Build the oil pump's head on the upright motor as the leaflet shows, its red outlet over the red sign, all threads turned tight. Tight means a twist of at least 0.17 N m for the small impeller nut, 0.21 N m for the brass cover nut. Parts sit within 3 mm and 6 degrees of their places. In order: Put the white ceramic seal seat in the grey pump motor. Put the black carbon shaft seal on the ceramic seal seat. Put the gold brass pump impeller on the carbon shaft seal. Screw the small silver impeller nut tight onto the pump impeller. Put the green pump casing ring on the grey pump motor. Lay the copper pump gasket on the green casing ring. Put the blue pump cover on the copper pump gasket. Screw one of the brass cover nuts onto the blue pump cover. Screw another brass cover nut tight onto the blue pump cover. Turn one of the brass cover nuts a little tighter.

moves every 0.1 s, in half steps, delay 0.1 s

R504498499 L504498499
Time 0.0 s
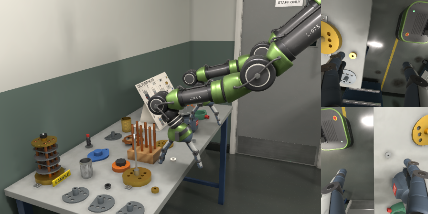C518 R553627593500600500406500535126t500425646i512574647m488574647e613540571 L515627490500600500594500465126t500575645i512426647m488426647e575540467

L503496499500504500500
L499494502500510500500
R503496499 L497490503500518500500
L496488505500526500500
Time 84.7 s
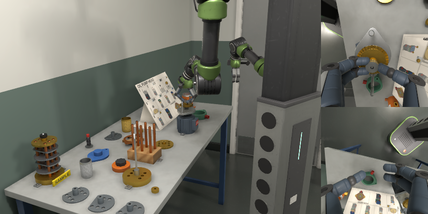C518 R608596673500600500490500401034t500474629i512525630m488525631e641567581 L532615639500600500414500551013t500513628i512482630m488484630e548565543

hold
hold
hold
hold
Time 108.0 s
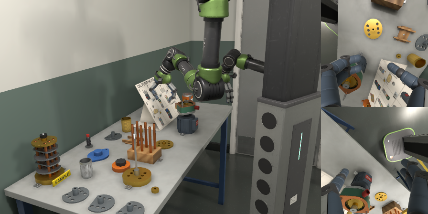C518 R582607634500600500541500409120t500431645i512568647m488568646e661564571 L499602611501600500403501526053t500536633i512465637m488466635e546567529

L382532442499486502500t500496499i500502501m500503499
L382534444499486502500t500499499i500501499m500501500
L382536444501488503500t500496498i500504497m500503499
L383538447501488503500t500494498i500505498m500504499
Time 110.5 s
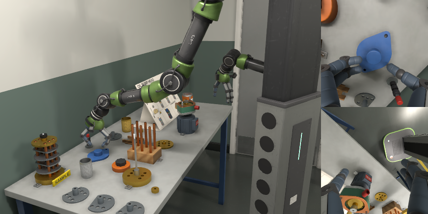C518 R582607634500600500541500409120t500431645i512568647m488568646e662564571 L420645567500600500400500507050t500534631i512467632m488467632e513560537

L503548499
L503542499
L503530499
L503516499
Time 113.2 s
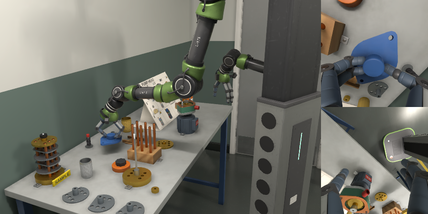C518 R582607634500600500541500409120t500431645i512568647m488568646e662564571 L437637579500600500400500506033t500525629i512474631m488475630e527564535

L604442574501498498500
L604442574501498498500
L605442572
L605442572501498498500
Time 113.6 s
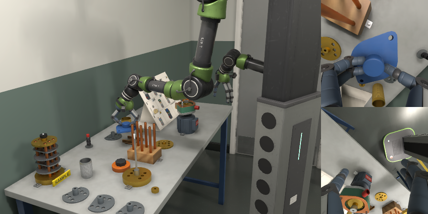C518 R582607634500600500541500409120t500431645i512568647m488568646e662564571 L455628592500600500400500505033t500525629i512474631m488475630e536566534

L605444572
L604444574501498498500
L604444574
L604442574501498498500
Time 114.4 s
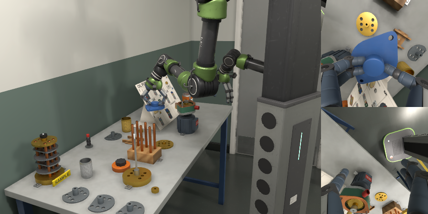C518 R582607634500600500541500409120t500431645i512568647m488568646e662564571 L492610618501600500400501503033t500525629i512474631m488475630e542566538

L604448574499498497500
L606452575499498497500
L605458572501498498500
L596472567501498498500
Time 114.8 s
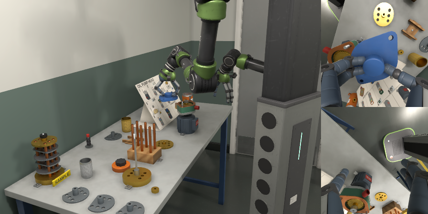C518 R582607634500600500541500409120t500431645i512568647m488568646e662564571 L510602632502600500400502502033t500525629i512474631m488475630e543564547

L582488557
L559506538
L537516523
L516514508
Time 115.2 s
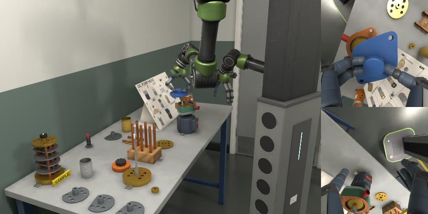C518 R582608634500600500541500409120t500431645i512568647m488568646e662564571 L524601641502600499400502501033t500525629i512474631m488475630e546562556

hold
hold
hold
Lt500484492i500515493
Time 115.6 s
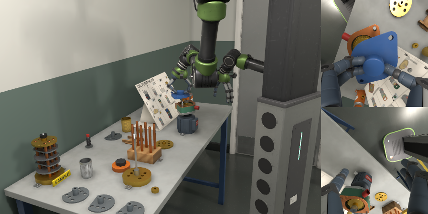C518 R582607634500600500541500409120t500431645i512568647m488568646e662564571 L525603642502600500400502501033t500525629i512474631m488475630e546561557

L503494497
L513496494500498500500
L523496487
L535500482500496500500
L540504480500496500500
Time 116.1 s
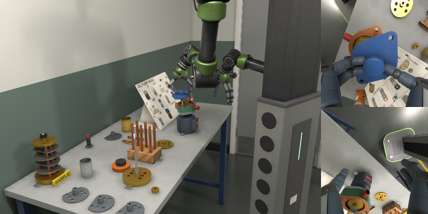C518 R582608634500600500541500409120t500431645i512568647m488568646e662564571 L527603641502600500400502500033t500525629i512474631m488475630e547562556

L533516483500496500500
L521528488
L509536492
L502540494
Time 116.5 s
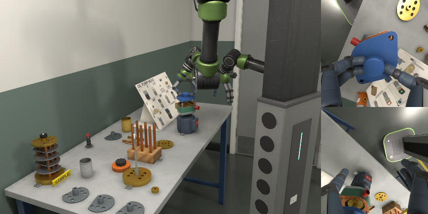C518 R582607634500600500541500409120t500431645i512568647m488568646e662564571 L533606639502600500400502498033t500525629i512474631m488475630e548563554

L501544496
L499528502
L500508500
L501500498
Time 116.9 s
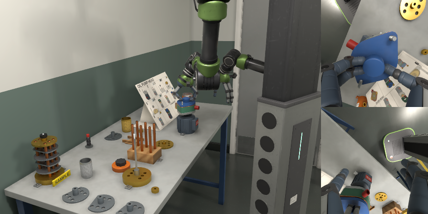C518 R582608634500600500541500409120t500431645i512568647m488568646e661564571 L533613638502600499400502498033t500525629i512474630m488476630e548563553

hold
hold
hold
L501494498500500500500
hold
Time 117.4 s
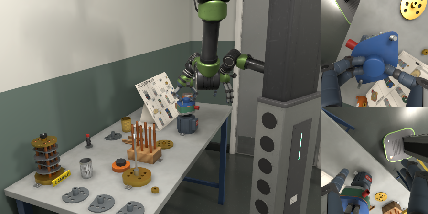C518 R582607634500600500541500409120t500431645i512568647m488568646e662564571 L533613638503600500400503498033t500525628i512474630m488476630e548563553

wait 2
L501496498t500487494i500513494m500512494
L501500498t500494498i500506498m500505498
Lt500501500i500500501m500499500
L501496498t500502500i500498500m500498500
L499486497t500503500i500497500m500497500
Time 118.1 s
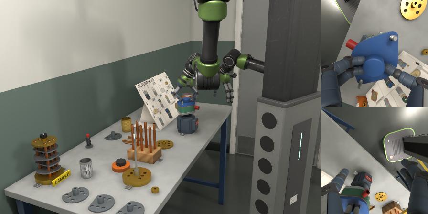C518 R582607634500600500541500409120t500431645i512568647m488568646e662564571 L533613638502600500400502498036t500527629i512473631m488475631e548563553

L497472495t500503500i500496500m500496500
L493456483t500506501i500494501m500493501
L484448465499502502500
L469454439499506502500t500504502i500497501
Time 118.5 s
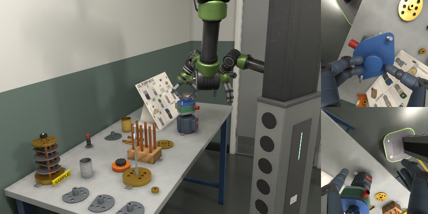C518 R582608634500600500541500409120t500431645i512568647m488568646e662564571 L532608637502600500400502498046t500532630i512468632m488469631e548563552

L456468416499510502500
L447484400501512503500
L445496398501512503500
L452506408501510503500
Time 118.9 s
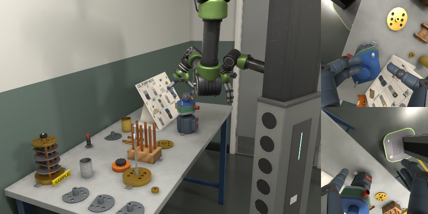C518 R582607634499600500541500409120t500431645i512568647m488568646e662564571 L524603623501600500400501504051t500534631i512467632m488467632e547566541

L461514426499508502500
L475520449499506502500
L487522470499504502500
L494516485
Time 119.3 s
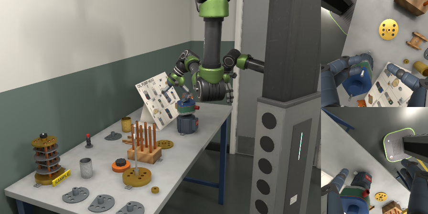C518 R582607634500600500541500409120t500431645i512568647m488568646e661564571 L518606611501600500400501509051t500534631i512467632m488467632e547567527

hold
L501502496
hold
hold
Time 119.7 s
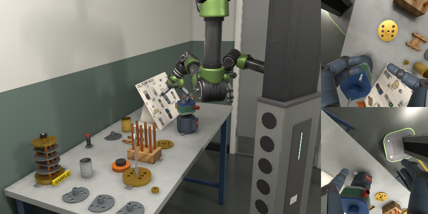C518 R582607634500600500541500409120t500431645i512568647m488568646e661564571 L517607610500600500400500510051t500534631i512467632m488467632e548568524

B499499500
B495492500
B488480500
B481467501
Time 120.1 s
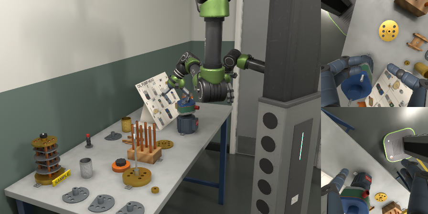C518 R584608634500600500541500409120t500431645i512568647m488568646e663564571 L519608610501600500400501510051t500534631i512467632m488467632e549568524

B476458501
B474455501
B476458500
B482467500
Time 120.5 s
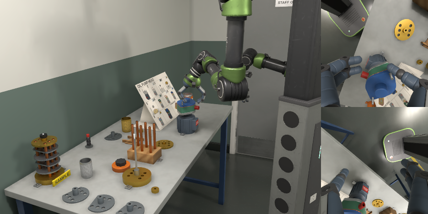C518 R607607635499600500541501409120t500431645i512568647m488568646e683563572 L542607611500600500400500509051t500534631i512467632m488467632e569568525

B489481501
hold
hold
hold
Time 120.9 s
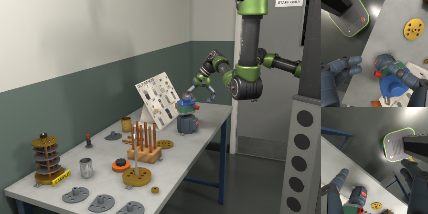C518 R615607636499600500541501409120t500431645i512568647m488568646e693564574 L550607612500600500400500509051t500534631i512467632m488467632e580568526

hold
hold
hold
hold
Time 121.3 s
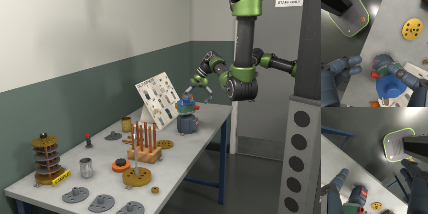C518 R613607636500600500541500409120t500431645i512568647m488568646e693564574 L548607612500600500400500509051t500534631i512467632m488467632e579568526

hold
hold
hold
hold
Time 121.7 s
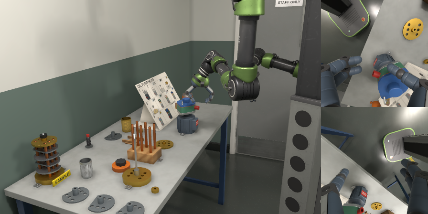C518 R614607636499600500541500409120t500431645i512568647m488568646e693564574 L549607612500600500400500509051t500534631i512467632m488467632e579568526

hold
L496492488500496500500t500497498i500503498m500503499
L483488473500490500500t500497499i500502499
L467492453500482500500t500491497i500506498m500507498
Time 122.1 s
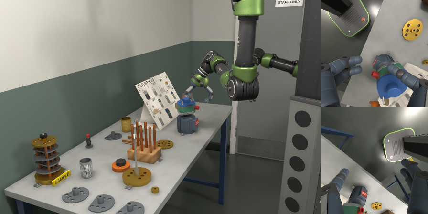C518 R614607636500600500541500409120t500431645i512568647m488568646e693564574 L548607611500600500400500508048t500533630i512468631m488468631e579568526

L454502436500474500500t500498499i500501499m500501499
L443510422500466500500t500501500i500501500
L437518416500460500500m500498501
L439520417499456502500
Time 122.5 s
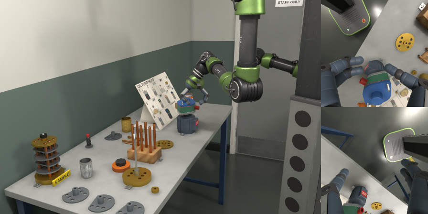C518 R613607636500600500541500409120t500431645i512568647m488568646e693564574 L539607600501600500400501491043t500530629i512470630m488470630e581567521

L442522420499454502500
L445524423499454502500
L447524426500454500500
L447524426500456500500
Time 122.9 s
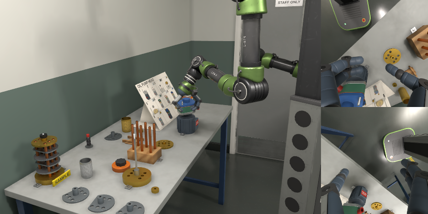C518 R613607636500600500541500409120t500431645i512568647m488568646e693564574 L529612586500600501407500464044t500531630i512470631m488469631e584567516

L449524424497456501500
L450526422497456501500
L450526420497454501500
L452526417499454502500
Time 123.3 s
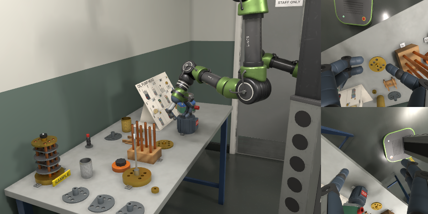C518 R613607636500600500541500409120t500431645i512568647m488568646e693564574 L519616573501600500420501440044t500531630i512470631m488469631e587567516

L452528410499456502500
L452530402499456502500
L450532395499458502500
L453534388500468500500
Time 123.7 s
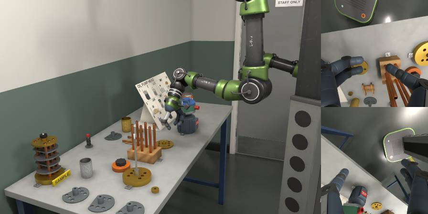C518 R613607636500600500541500409120t500431645i512568647m488568646e693564574 L510621557500600501440501420044t500531630i512470631m488469631e589567518

L454534384498480499500
L459534381
L462534380
L466534379
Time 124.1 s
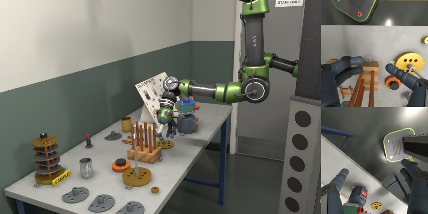C518 R613607636500600500541500409120t500431645i512568647m488568646e693564574 L502628537501600501450501413044t500531630i512470631m488469631e591567521

L469534376
L471534377
L473536377
L474540380
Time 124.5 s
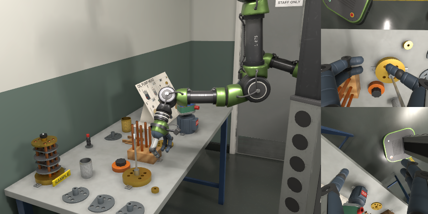C518 R613607636500600500541500409120t500431645i512568647m488568646e693564574 L496634515501600501450501413044t500531630i512470631m488469631e590567524

L474542382
L476542395
L481540412
L487536439
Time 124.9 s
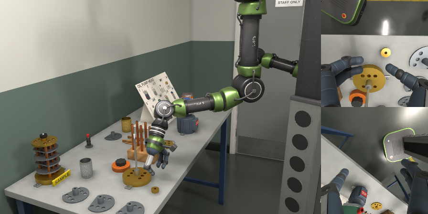C518 R613607636500600500541500409120t500431645i512568647m488568646e693564574 L492642495501600501450501413044t500531630i512470631m488469631e584567526

L492528460
L496518480
L499508491499500502500
hold
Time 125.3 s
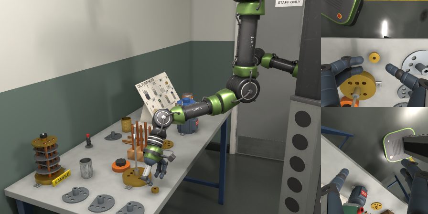C518 R613607636500600500541501409120t500431645i512568647m488568646e693564574 L490647488501600500450500414044t500531630i512470631m488469631e579568525

hold
hold
L502514501
L501530503
L501544503
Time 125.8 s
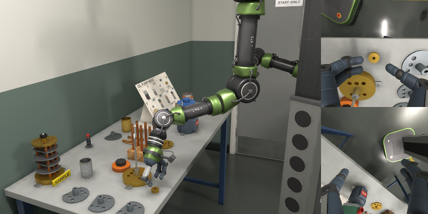C518 R613607636500600500541501409120t500431645i512568647m488568646e693564574 L490647488500600500450500414044t500531630i512470631m488469631e579568525

L501550503
L500542500
L500532500
hold
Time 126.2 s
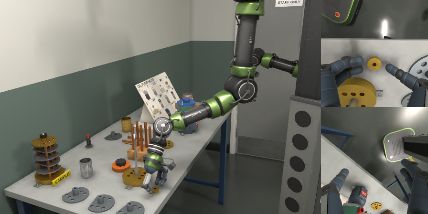C518 R613607636500600500541501409120t500431645i512568647m488568646e693564574 L490656489500600500450500414044t500531630i512470631m488469631e576567524

hold
L502502501
hold
L502500501500502500500
hold
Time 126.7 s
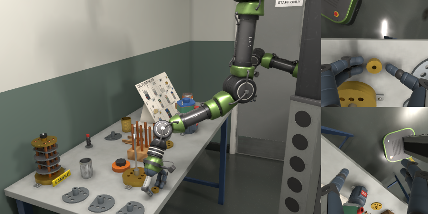C518 R613607636500600500541501409120t500431645i512568647m488568646e693564574 L490658489500600500450500414044t500531629i512470631m488469631e575567524

hold
Lt500496500i500504500m500505500
Lt500495500i500505500
Lt500495500i500505500m500505500
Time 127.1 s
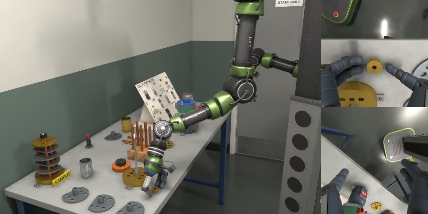C518 R613607636500600500541501409120t500431645i512568647m488568646e693564574 L490658489500600500449500414043t500531629i512471631m488470631e575567524

Lt500495500i500505500m500505500
Lt500495500i500505500m500505500
Lt500495500i500505500m500505500
Lt500495501i500505500m500505500
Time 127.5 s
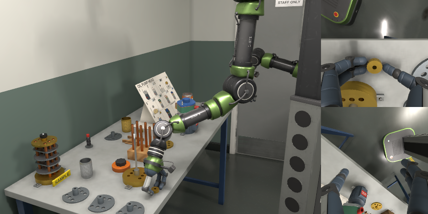C518 R613607636500600500541501409120t500431645i512568647m488568646e693564574 L490658489500600500449500414030t500524629i512477631m488477631e575567524

Lt500496501i500505500m500505500
Lt500500501i500505500m500505500
Lt500501500i500500499m500505500
Lt500497499i500502499m500501499
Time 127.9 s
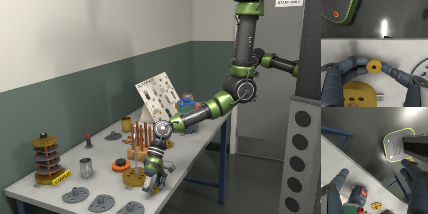C518 R613607636500600500541501409120t500431645i512568647m488568646e693564574 L490658489500600500449500414022t500521630i512482631m488482631e575567524

Lt500494497i500503498m500501498
Lt500492497i500505498m500502498
L502484501m500503498
L504466508m500504498
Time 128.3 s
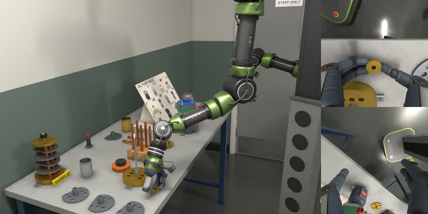C518 R613607636500600500541501409120t500431645i512568647m488568646e693564574 L490658489500600500449500414020t500519629i512481631m488482630e575567524

L508448528t500495498
L516440554
L523438583
L529442604
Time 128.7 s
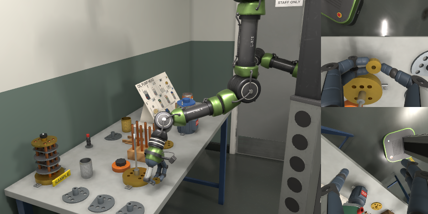C518 R613607636500600500541501409120t500431645i512568647m488568646e693564574 L492649495500600500449500414020t500519629i512481631m488482630e580568525

L531446616
L532448620
L534450621
L533452623
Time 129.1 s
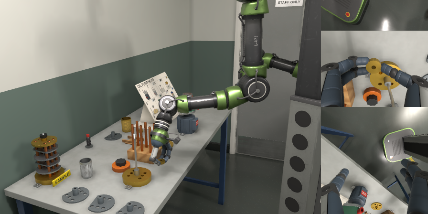C518 R613607636500600500541500409120t500431645i512568647m488568646e693564574 L497639515500600499449499414020t500519629i512481631m488482630e590567525

L533454623
L531454622
L533454623503506499500
L533454624503512499500
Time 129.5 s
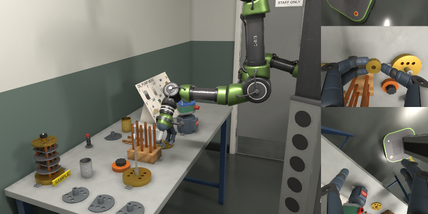C518 R613607636500600500541501409120t500431645i512568647m488568646e693564574 L503631537499600499449499414020t500519629i512481631m488482630e592567521

L533454624503522499500
L531454624503528499500
L531454624503534499500
L533454624503538499500
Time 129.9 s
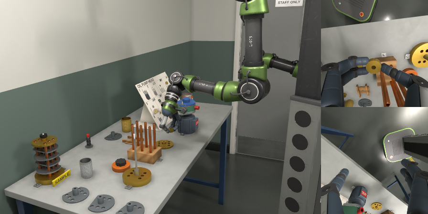C518 R613607636500600500541500409120t500431645i512568647m488568646e693564574 L508623559499600500438499422020t500519629i512481631m488482630e588567519

L533452624503540499500
L533452623501542496500
L531452624501544496500
L533454624501544496500
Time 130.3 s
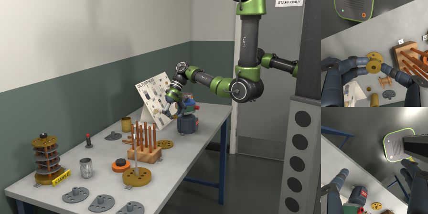C518 R613607636500600500541500409120t500431645i512568647m488568646e693564574 L514615580500600500421500439020t500519629i512481631m488482630e582567523

L533454624503544499500
L533456623503542499500
L534458621503540499500
L532460620503536499500
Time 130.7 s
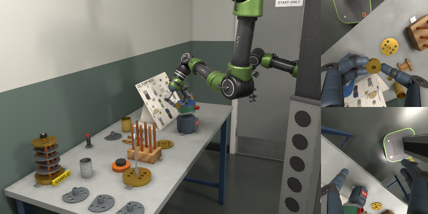C518 R613607636500600500541500409120t500431645i512568647m488568646e693564574 L520608603501600500407501462020t500519629i512481631m488482630e576567533

L531468611501530498500
L527476597501524498500
L520490572501518498500
L514502547503512499500
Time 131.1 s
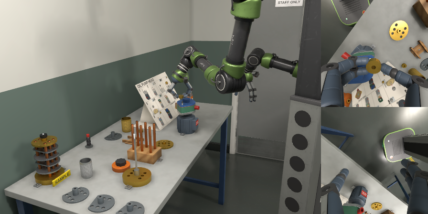C518 R613607636500600500541500409120t500431645i512568647m488568646e693564574 L525603622502600499402502479020t500519629i512481631m488482630e572565546

L507506523
hold
hold
L501498498
